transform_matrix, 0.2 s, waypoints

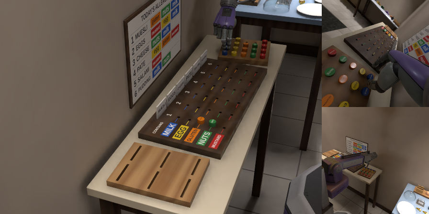R 615 40 67, 0 1 -100, -8 100 1, 39, tips 15 21 122, 23 74 123, 6 74 123, -8 31 78, -18 32 70. Base. Camera 278 1533 742, 32 -78 -54, -93 -37 -2
matrix: -0.997 -0.076 -0.004 0.615 -0.076 0.997 0.013 0.040 0.003 0.013 -1.000 0.067; gripper: 0.039; thumb: 0.015 0.021 0.122; index: 0.023 0.074 0.123; middle: 0.006 0.074 0.123; ring: -0.008 0.031 0.078; little: -0.018 0.032 0.070
base: 0.000 0.000 0.000

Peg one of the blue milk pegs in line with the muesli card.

matrix: -0.995 -0.095 -0.010 0.633 -0.095 0.996 0.003 -0.063 0.009 0.004 -1.000 0.066; gripper: 0.038; thumb: 0.015 0.020 0.122; little: -0.018 0.033 0.070
base: 0.000 -0.001 0.000
